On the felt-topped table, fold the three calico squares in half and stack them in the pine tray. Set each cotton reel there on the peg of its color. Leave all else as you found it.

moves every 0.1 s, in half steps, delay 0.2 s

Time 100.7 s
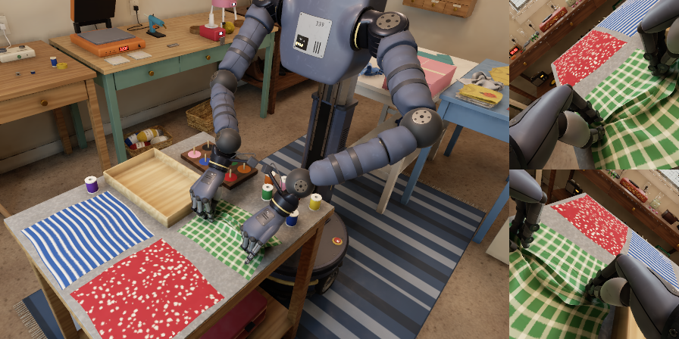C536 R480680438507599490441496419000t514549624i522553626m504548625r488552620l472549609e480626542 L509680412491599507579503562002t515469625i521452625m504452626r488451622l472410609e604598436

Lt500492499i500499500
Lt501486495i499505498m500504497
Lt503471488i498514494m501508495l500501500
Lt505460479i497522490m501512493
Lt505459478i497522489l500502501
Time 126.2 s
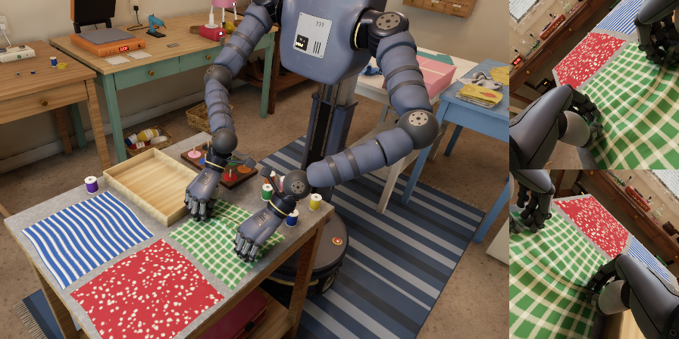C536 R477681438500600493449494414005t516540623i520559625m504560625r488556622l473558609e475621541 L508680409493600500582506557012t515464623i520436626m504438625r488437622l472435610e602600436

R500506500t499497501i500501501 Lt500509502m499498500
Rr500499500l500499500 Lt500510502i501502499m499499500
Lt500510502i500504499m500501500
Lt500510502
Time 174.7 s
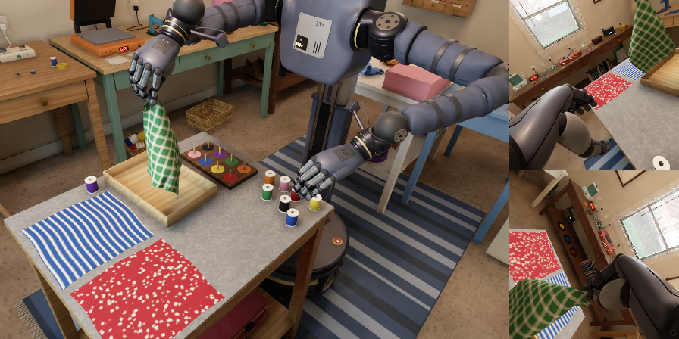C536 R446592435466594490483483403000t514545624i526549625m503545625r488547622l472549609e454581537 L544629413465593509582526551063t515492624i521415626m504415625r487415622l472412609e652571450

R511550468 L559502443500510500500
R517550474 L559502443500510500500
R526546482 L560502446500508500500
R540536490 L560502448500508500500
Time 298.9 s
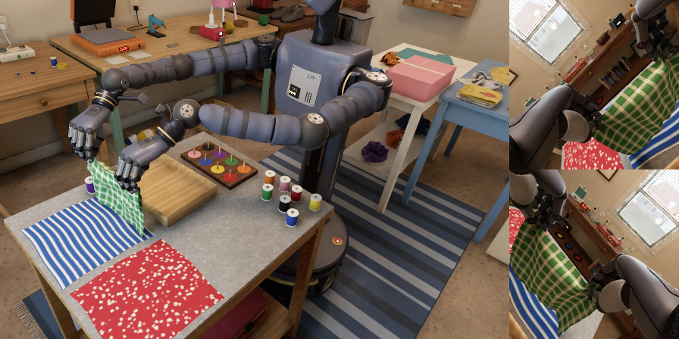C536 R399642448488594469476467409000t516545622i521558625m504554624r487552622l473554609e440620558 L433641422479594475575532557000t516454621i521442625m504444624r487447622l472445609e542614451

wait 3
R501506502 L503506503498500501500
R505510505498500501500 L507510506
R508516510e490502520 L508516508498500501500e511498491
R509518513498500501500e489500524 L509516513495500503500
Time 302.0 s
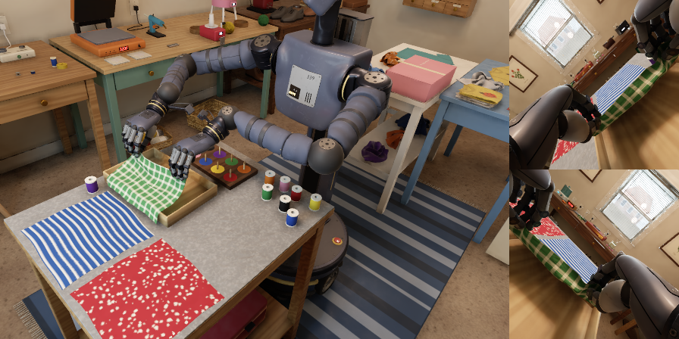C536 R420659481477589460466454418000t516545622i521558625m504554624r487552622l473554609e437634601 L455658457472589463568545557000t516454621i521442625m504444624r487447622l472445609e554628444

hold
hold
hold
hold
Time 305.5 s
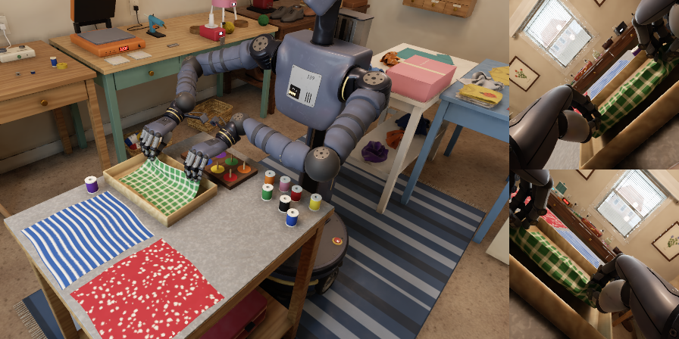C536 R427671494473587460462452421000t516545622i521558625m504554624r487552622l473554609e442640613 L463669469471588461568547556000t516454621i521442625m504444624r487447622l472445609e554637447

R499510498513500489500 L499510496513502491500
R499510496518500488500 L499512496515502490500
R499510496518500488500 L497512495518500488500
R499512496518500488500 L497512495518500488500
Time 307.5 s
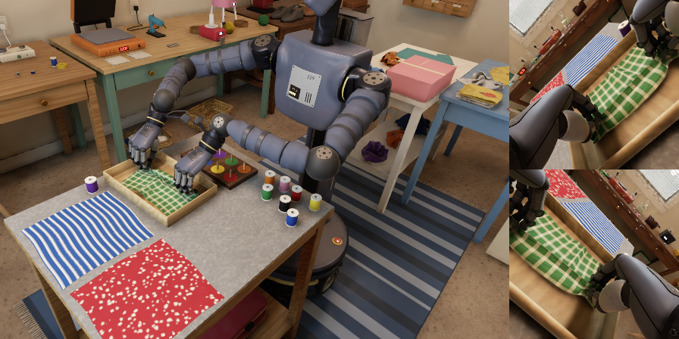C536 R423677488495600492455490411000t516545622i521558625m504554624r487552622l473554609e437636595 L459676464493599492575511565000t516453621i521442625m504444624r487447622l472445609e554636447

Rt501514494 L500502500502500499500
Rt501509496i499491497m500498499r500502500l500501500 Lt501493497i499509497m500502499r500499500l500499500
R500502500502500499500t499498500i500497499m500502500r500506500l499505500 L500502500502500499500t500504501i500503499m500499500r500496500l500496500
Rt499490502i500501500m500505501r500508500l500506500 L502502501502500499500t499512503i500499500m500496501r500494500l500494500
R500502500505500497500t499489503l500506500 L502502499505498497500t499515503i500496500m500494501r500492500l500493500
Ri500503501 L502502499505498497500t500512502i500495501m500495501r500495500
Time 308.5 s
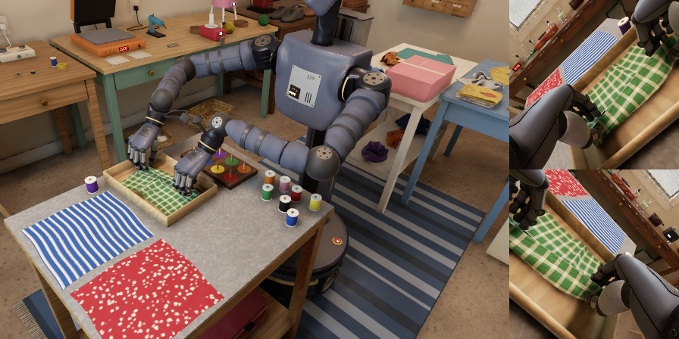C536 R423677488497600495455494411011t515534624i521560626m504559625r487560622l473562609e437635593 L459676464496600496575506566015t515468624i521438626m504438625r487438622l472436609e553636447

R501506498 L501510498
R501510498502500499500 L500510500501500498500
R500510500 L500510500501500498500
R500508500 L500510500502500499500
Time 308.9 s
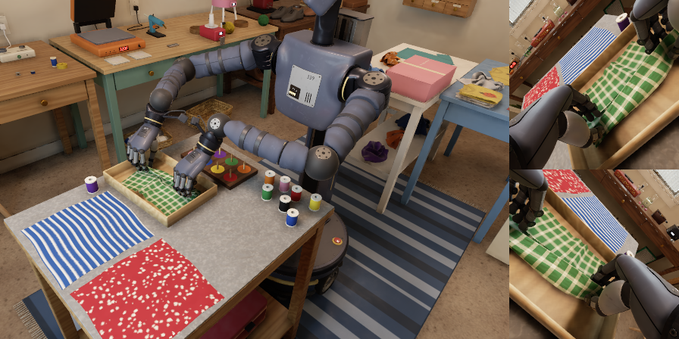C536 R423678488499600497455497411010t515534624i521559626m504559625r487560622l473562609e437635592 L459677464498600498575503566015t515468625i521438626m504438625r487438622l473436609e553636448

L500508500
R500504500
L500504500
hold
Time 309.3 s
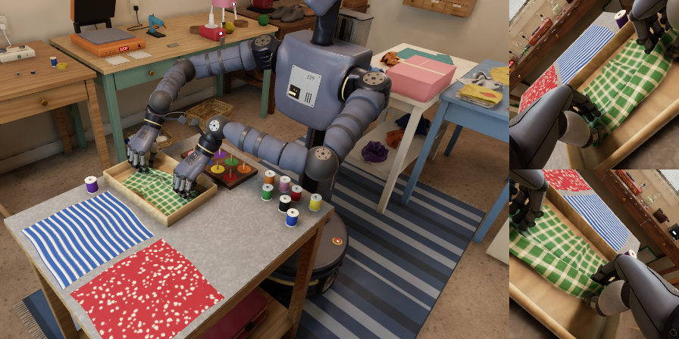C536 R423679488499600498455498411010t515534624i521559626m504559625r487560622l473562609e437636592 L459679464499600499575501566015t515468625i521438626m504438625r487438622l473436609e553637448

Lt500499500
hold
R500504500502500499500
R501506498t500498500i500502499m500502500r500502500l500502500 L501506498t500502499i500498499m500498500r500498500l500498500
L499506498501500498500
R499504498t500496500i500505500m500504500r500503500l500504500 L497504495t500504500i500497500m500497500r500496500l500496500
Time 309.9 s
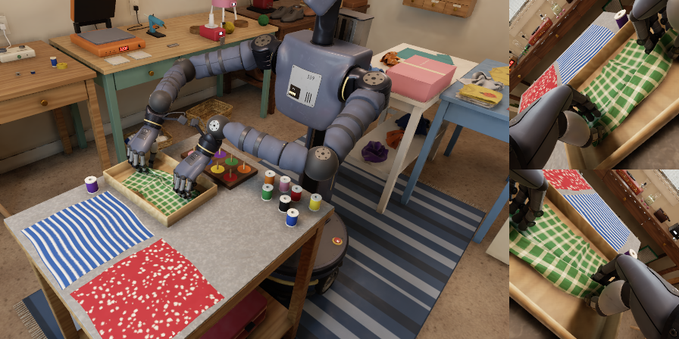C536 R423679488499600499455499411010t515534624i521559626m504559625r487560622l473562609e437636591 L459679464499600499575501566015t515468625i521438626m504438625r487438622l473436609e553637448

R497504495r500503500e497490495 L495504497t500505500i500497500m500497500r500496500
R496502493t500495500i500505501m500505501r500504500l500504500 L495504497t500507500i500495500m500495500r500495500l500495500
Rt500496500i500506500r500504500l500504500 L497504495t500507500i500496500
R497504495t500496500i500506500m500504500r500504500l500504500 L497504495t500508500i500495500m500496500r500496500l500495500
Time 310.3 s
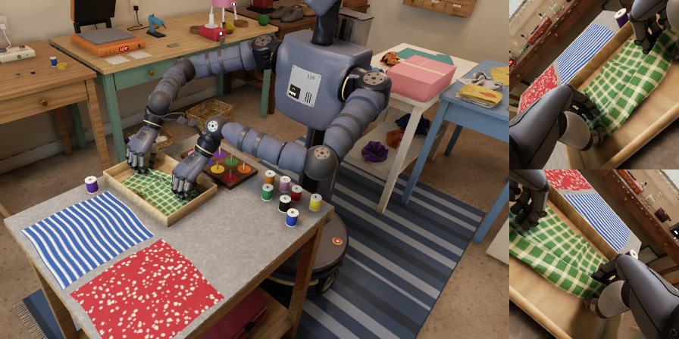C536 R423679488500600499455499411018t515530624i521563625m504563625r487564622l473566609e437635590 L458679463500600500575500566023t515472624i521435625m504434625r487434622l473432609e552637448

R498504493502500501500t500496500i500508500m500506500r500504500l500504500 L495504497501500498500t500507500m500497500r500496500
R496502493i500507500m500507500r500503500 L495504497t500509500i500495500m500495500r500495500l500495500
R496502493t500496500i500508500m500508500r500504500l500504500 L495502495502500501500
R497502495m500506500 L495502495t500505501
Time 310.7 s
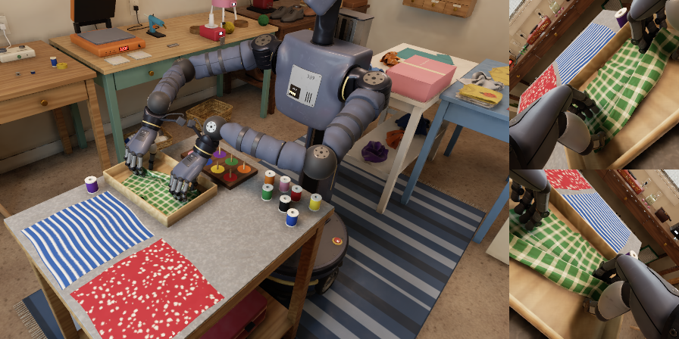C536 R422679486499600500455500411031t515525624i521571625m504570625r487569622l473571609e437635588 L457679462501600500575499566037t515481623i521428625m504428625r487428622l473426609e551636449

R499502498501500498500 L497502497500500500500
Ri500500501 Lt500499501
R500504500i500497500m500500501 Lt500495500i500501500m500501500r500505500l500505500
Ri500496500 Lt501488499i500504500m500503500
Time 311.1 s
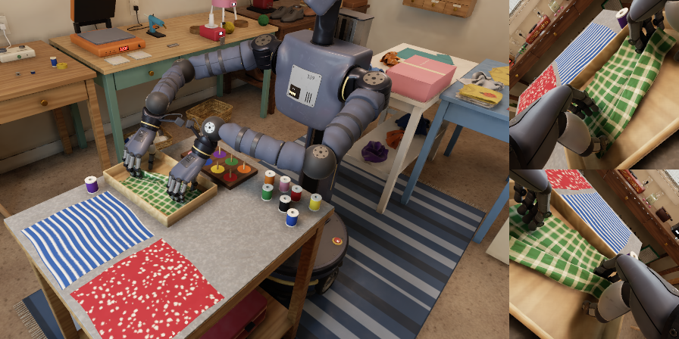C536 R421679486500600500455500411038t515522624i521576625m504575625r487572622l473574609e437635588 L457679461501600501575499566044t515485624i521426625m504426625r487426622l473424609e551636449

Ri500496500m500498501 Lt500497500i500501500m500501500r500502500l500502500
Rm500498500 L500504500i500499500m500499500r500496500l500496500
R500504500i500499500m500498500
Rm500498500 L500506500
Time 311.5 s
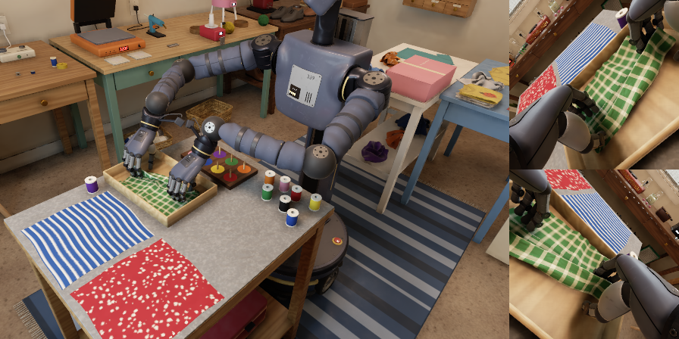C536 R421679485500600500455500411036t515522624i521572625m504574626r487572622l473574609e437635588 L457679462501600501575499566036t515479624i521428625m504428625r487429622l472427609e551636449

hold
Rm500498500 Lt500502500
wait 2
Lt500502500
R500502500 L500502500t500503500
R500496500 L500498500
R500488500m499500500 L500492500t500502501
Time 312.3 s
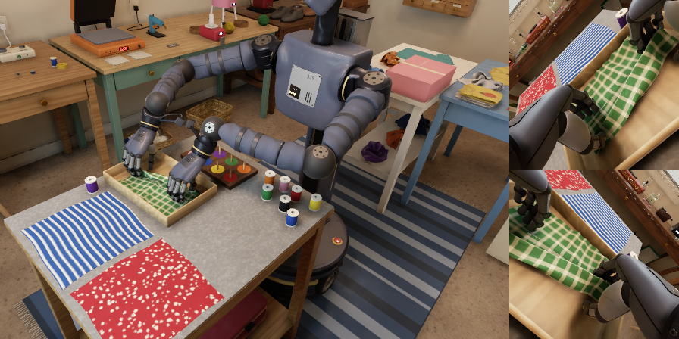C536 R421679485500600500455500411035t515522624i521572625m504571625r487572622l473574609e437635588 L457679462501600501575499566039t515480624i521426625m504426625r487425622l472424609e551636449

R500482500m500501500 L500484500
R500478500 L500478500t500498500
R500474500 L500476500
R500476500 L500480500e498476493
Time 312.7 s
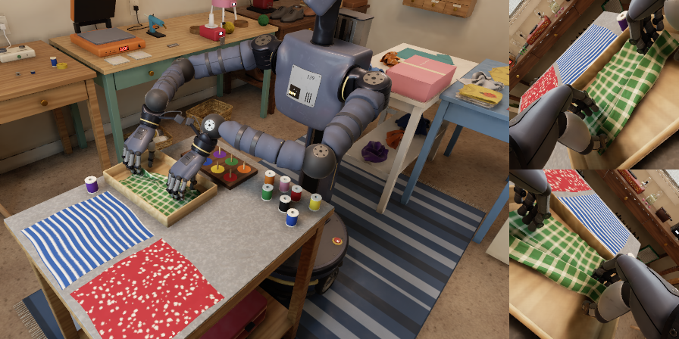C536 R421675486500600500455500411035t515522624i521572625m504572625r487572622l473574609e436634588 L457676462501600501575499566041t515482625i521426625m504426625r487425622l472424609e551635449

R501484498 L500484500e497480495
R499490496t500503500i500499500m500499500r500494500l499494500 L499488498t500497500r500502500l500502500
R496492491498498501500t501509498i500495499m500497499 L495492495498500501500t501490499i500504500m500502500
R492494485495496503500t500501500i500499500m500499500 L491494487497502505500t500495500m500505500r500505500l500504500
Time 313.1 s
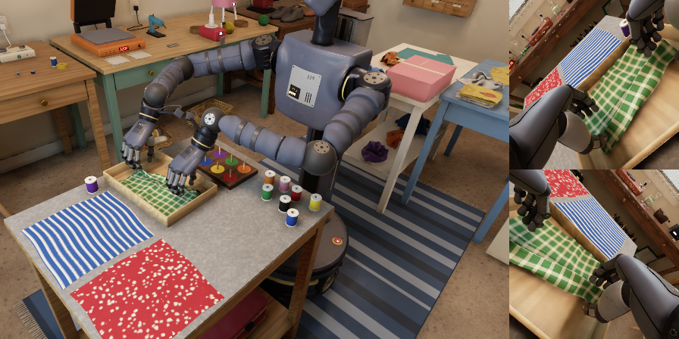C536 R421671485500600500455500411035t515522624i521572625m504572625r487572622l473574609e436632587 L457672461501600501575499566039t515480624i521426625m504426625r487426622l472424609e551632448

R489496478491494504500t500506499i500496500m500498500r500497500l500498500 L486496482494504507500i500504500l500504500
R487498470488492505500t500499501i500498501m500498501l500498500 L482498474494504509500t500497500m500501500r500504500l500504500
R485500465488490505500t500502501i500496500m500495500 L479498471491504510500t500499500i500502500m500502500
R481500462488490505500t500502501i500495500m500495500r500497500l500496500 L477498471491502512500t500495499i500502500
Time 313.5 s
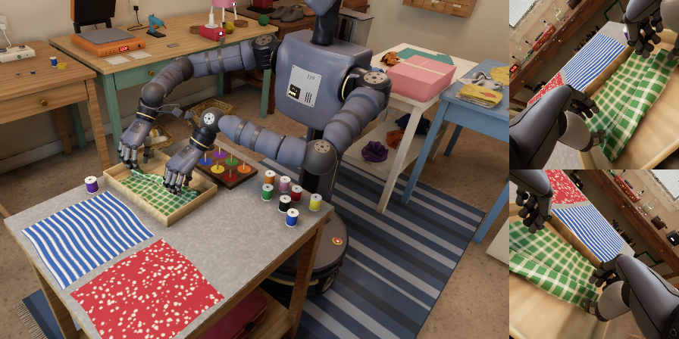C536 R419670482498600496458495410026t515528624i521568625m504570625r487566622l472568609e436632586 L454670458497600497576504565029t515475624i521431625m504431625r487430622l472428609e551632448

R483500464488492505500t500504500i500495500m500494500 L479500471491502510500t501488497i500506499m500505499
R487502472488492505500t500505500i500495500m500495500r500496500l500496500 L482502476494504509500t500499500i500501500m500501500
R489502478491494504500t500501500i500499500m500499500 L486502482494504507500t499505501
R493502488t500507498i500496499m500498499 L492502490497502505500
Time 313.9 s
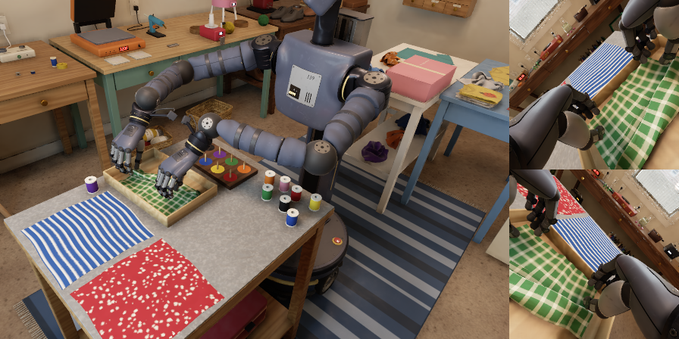C536 R416669473495599487464486408017t515530624i521562626m504563626r487563622l472564609e437634582 L449669452490599491577514563017t516466623i521435625m504434625r487432622l472430609e551632448

Rt500502500i500498500m500498500
Rt500506498i500496499m500498499 L501502498
R500502500t501511497i500494498m500497499
Rt500499500i500501500m500499500
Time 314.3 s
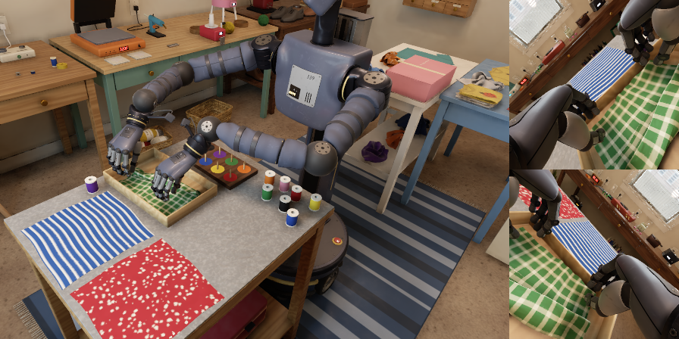C536 R414669471494599484466483407010t515535624i521559625m504561625r487560622l472562609e437635580 L447670450486599490577517561025t515473624i521433625m504433625r487432622l472430609e551632447

Rt499495502i500503501
hold
L500500500
hold
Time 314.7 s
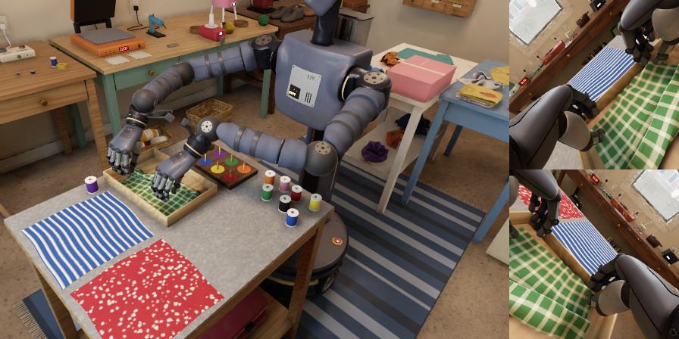C536 R414669471494599484466483407008t515536624i521559625m504559625r487560622l472562609e437635580 L447669450486599490577517561025t515473624i521433625m504433625r487432622l472430609e551632447

hold
hold
R501506498498498501500 L500506500
R501512498 L500512500
R499518498498500501500 L500518500
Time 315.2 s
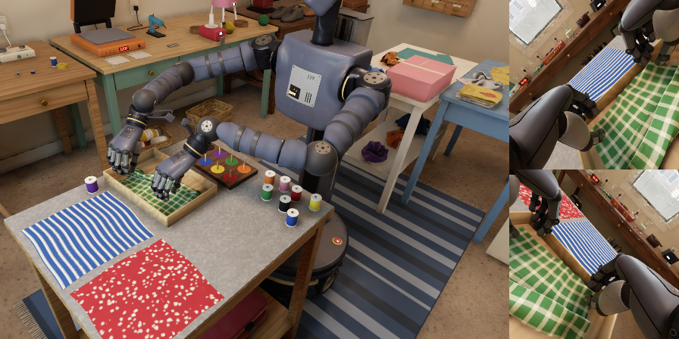C536 R414669471494598484467483407010t515534624i521559625m504559625r487560622l472562609e437635580 L447669450486599490577517561025t515473624i521433625m504433625r487432622l472430609e551632447

R497522497498500501500 L501522498498500499500
R499522496496498501500 L501522498e500500500
R499522498 L500522500e500500500
R498520499 L498518499
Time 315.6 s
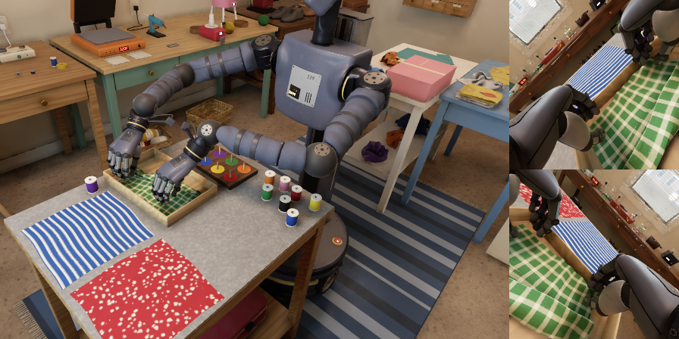C536 R414673470493598481468480407010t515534624i521559625m504559625r487560622l472562609e438637581 L447673449487598489577517561025t515473624i521433625m504433625r487432622l472430609e551634448

R500518500 L500518500
R500516500e499496504 L500516500
R500518500e499498502 L500516500
R500520500e500498500 L498512499
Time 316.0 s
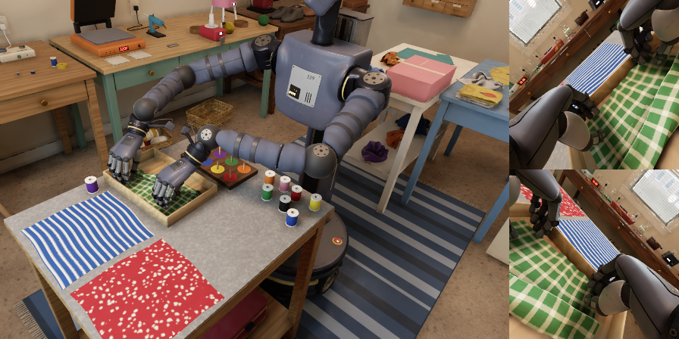C536 R414676470493598480468479408010t515534624i521559625m504559625r487560622l472562609e438638581 L447676450487598489577517561025t515473624i521433625m504433625r487432622l472430609e551635448

Rt500497500i500503500m500503500r501502500l500502500 L499510498t500502500i500498500m500498500r500499500l500499500
R501520504503502497500m500504500r501503500 L498506499
R502520507505504495500t500496500i500504500m500506501r501505500l500503500 Lt500503500i500497500m500498500r500497500l500498500
R504518509t500497500i500503500m500506501r500506501l500503500 L498504501502500499500r500498500
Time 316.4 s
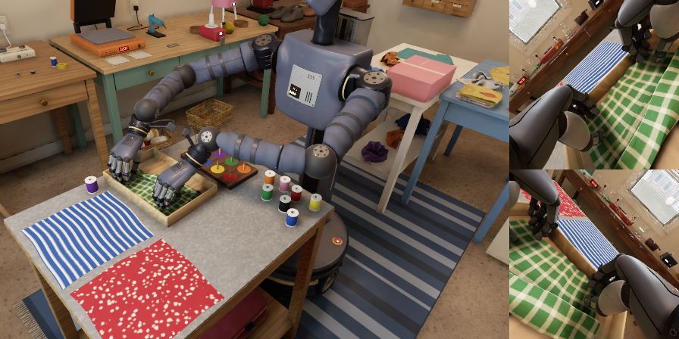C536 R414676470492597479468478408012t515533624i521561625m504560625r488561621l472563610e438638581 L447678450487598489577518561027t515474624i521432625m504432625r487432622l472429609e551636449

R502508507505502497500t500496500i500504500r499508501l500504500 L499504504t500503500i500497500m500498500r500497500l500497500
R504502507505504497500t500496500i500504500m500505500r499508501l500504500 L501502504m500498500
R504502507t500494500i500504500m500503500r499507500l500504500 L501502504501500498500t501505500i500498500m500497500r500497500l500497500
R502502509502504499500t501493500i500504500m500503500r500507500l500504500 L499502502
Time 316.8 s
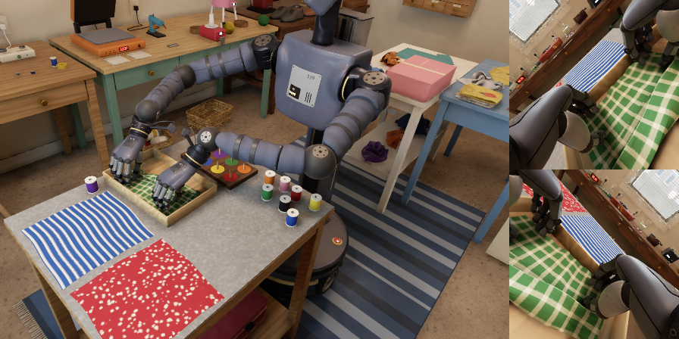C536 R415678472493598483465482408022t514529624i521566625m504567626r488568622l472568610e438638582 L447678450487599490577516561033t514477624i521429625m504429625r487428622l472426609e551636449

R502502509504504499500t501493500i500503500m500502500r500503500l500504500 L499502504501500498500t501505500i500498500m500497500r500498500l500497500
R504502509504502499500t501492500i500504500m500503500l500504500 L501502504502500499500t500504501
R504502509502502499500t500492500i500504500m500504500r500501500l500504500 Lt500505501i500497500m500497500r500498500l500497500
R502502509502504499500t500493500i500504500m500504500l500504500 L499504502501500498500
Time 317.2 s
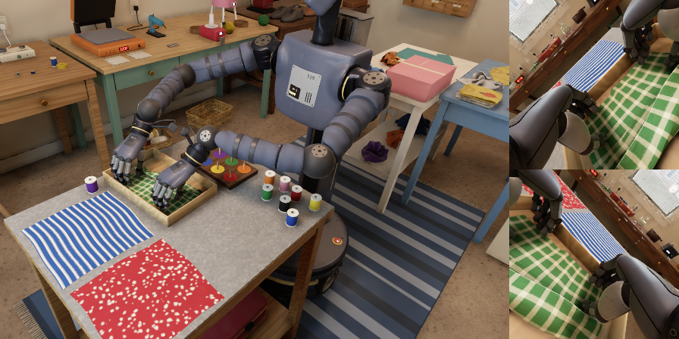C536 R415678474493599485463484409032t515523624i521570625m504570626r488574622l472573610e438638583 L447678451489599490578515561039t515481624i521427625m504426625r487426622l472424610e551636449

R502504509504504499500t500493500i500504500m500504500r500503500l500504500 L499504504501500498500t500505500i500497500m500498500r500497500l500498500
R502504507504504499500t500494500i500504500m500504500r500503500l500504500 L501504504501500498500
R502504507502504499500t500495500 L501504504m500499500
R503504505
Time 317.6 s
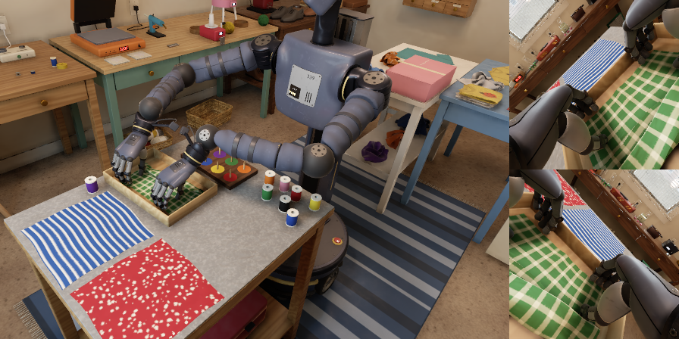C536 R416678476494599488460486409045t515516624i521575625m504575626r487576622l473578610e438637583 L447678452490599491578513562045t515484625i521424625m504424625r487423622l472421610e550636449

R501504502501500498500r500501500
Rt500499501
Rt500500501 Lt501501500
Ri500501500m500501500r500501500l500501500 L500504500502500499500
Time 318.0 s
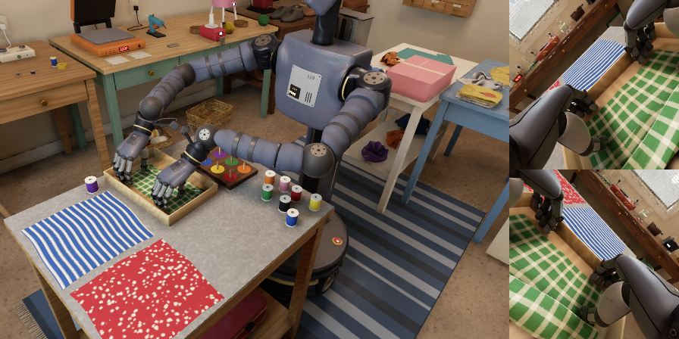C536 R416678477495599489459488410049t515513624i521577625m504577626r487577622l473580610e438637584 L447678452490599491578513562047t515485624i521423625m504423625r487422622l472421610e550636450

R499506498504500499500t500501500 L498506499506500493500t501500500
R497508495511500497500i500501500m500501500r500501500l500502500 L497508497509500490500
R497508495514500495500i500501500r500501500 L495508497509498488500
R499508496512500495500t500504500i500498500m500498500r500498500l500498500 L497508497509498488500t500497500i500502500m500502500r500502500l500502500
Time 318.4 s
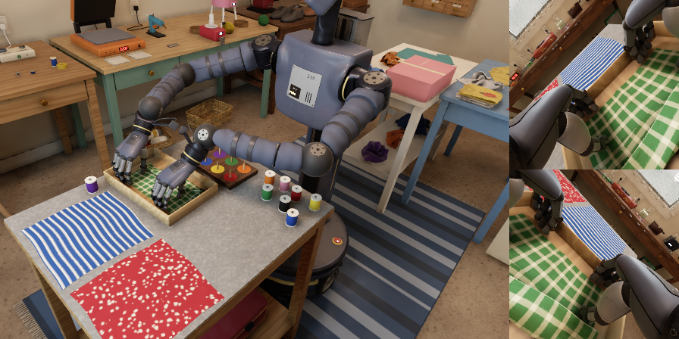C536 R416678476496600491459490409050t515513625i521578625m504578626r487578622l473580610e438637583 L447678452493600494578509562047t515485624i521423625m504423625r487422622l472421610e549635450

R500506500t500506499i500497500m500498499r500494500l500493500 L500506500t500494500r500506500l500505500
R501504502t500504500m500496500r500497500l500499500 L503504503t501487498i500506499m500503499
R501504504498500501500t500503500m500499500r500495500l500495500 L505504503498500501500t501480496i499510499m500505499r500505500l501504500
R503504505t501511499i500495500m500496500r500496500l500496500 L504504501497500503500t502478495i499512498m500507499r500503500l501504500
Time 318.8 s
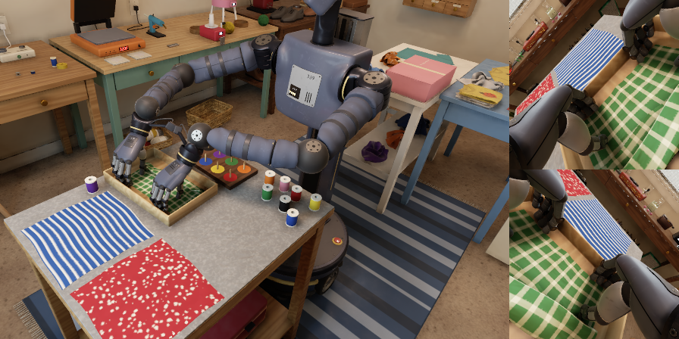C536 R416679477499600498459498409044t515517624i521576625m504576625r487575622l473577610e438636579 L448679453500600500578500563039t515480624i521426625m504425625r487427622l472425610e547634452

R502506507498500501500t501520496i500490498m500494498r500496500l500494499 L503504503t501484496i500510498m500507499r500504500l500505500
R502506507496500501500t502523495i500488498m500492498r500496500l500496500 L505504503499500502500t501490497i500508498m500507499r500506500l500506500
R501504504t501517496i500489498m500493499r500495500l500495500 L505504503498500501500t500495499m500506499r500506500l500506500
R503502505498500501500t499492503i500501501m500498501r500497500l500498500 L505502503497500503500i500504500m500505500r500505500l500505500
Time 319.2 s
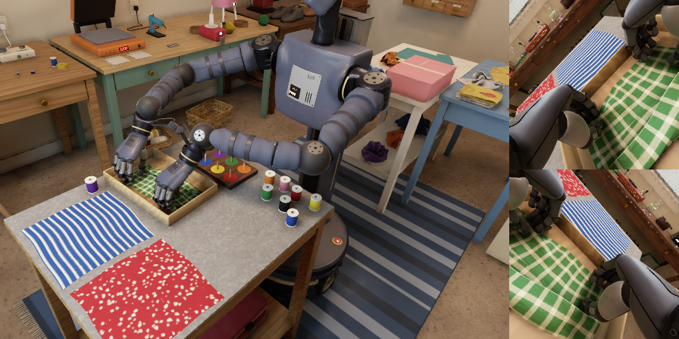C536 R416679478498600497459496409023t516531622i521568624m504571624r487571622l473572609e438636581 L448680453498600498578502562009t517459619i521438623m504432624r487431622l472430610e548635451

R503502505498500501500t499491503i500503501m500502501r500496500l500496500 L505502503r500504500l500504500
R503504505t499488504i500504502m500500501r500501500l500501500 L503502503499500502500t499501502m500502501r500504500l500504500e504490493
Rt499492502r500501500l500501500 Lt499504502i500500501r500504500l500504500
R499506502500500500500t499491502i500501501 L500504500t499506503i500499502
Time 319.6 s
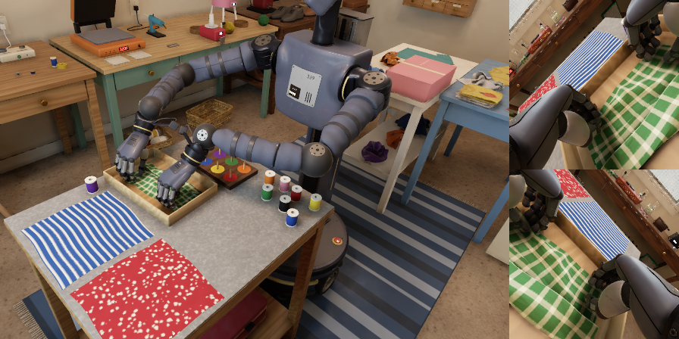C536 R417679478497600494459494409019t516533623i521566624m504568625r487566622l473568609e438637583 L449680454497600497578505563001t517456619i521442623m504438624r487438622l472436610e549635450

Rt499491502 Lt499506502r500503500l500503500
R500502500t499491502 L500502500i500499501
Lt500502501m500501500r500502500l500502500
Rt500494501
